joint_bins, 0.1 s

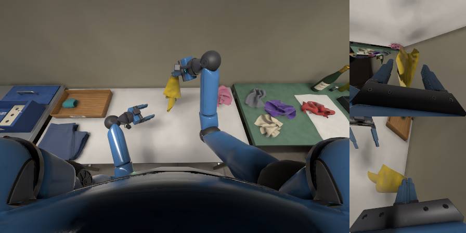R joints -11 33 117 30 -105 88, 599 -1 441, 48 59 -65, 63 28 73, 2. L joints 20 -6 116 59 -81 -75, 500 165 231, 58 -69 -42, 80 57 18, 75. Torso joints 752. Base. Head 0 60. Camera 97 0 861, 50 0 -87, 0 -100 0

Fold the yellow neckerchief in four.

129 130 128 131 126 141 2 129 127 126 133 130 128 211 128 128 128 128 128 128
